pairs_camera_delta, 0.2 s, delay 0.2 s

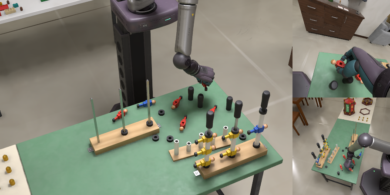R 268 -75 2074, 2 49 87, 100 -7 1, 6, tips 15 33 124, 16 64 125, 6 44 65, -10 41 58, -21 40 53. Base. Camera 1464, -4 -73 -68

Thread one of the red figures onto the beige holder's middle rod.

position x=-76 y=-43 z=-108 rotation rx=+1.0 ry=+9.1 rz=+8.6 grip=-6 thumb thumb_x=+2 thumb_y=+15 thumb_z=-5 index index_x=+2 index_y=-16 index_z=-5 middle middle_x=+0 middle_y=+1 middle_z=-3 ring ring_x=-1 ring_y=+1 ring_z=-2 little little_x=+0 little_y=+2 little_z=-2 | base forward=+0 left=+0 turn_left=+0.0
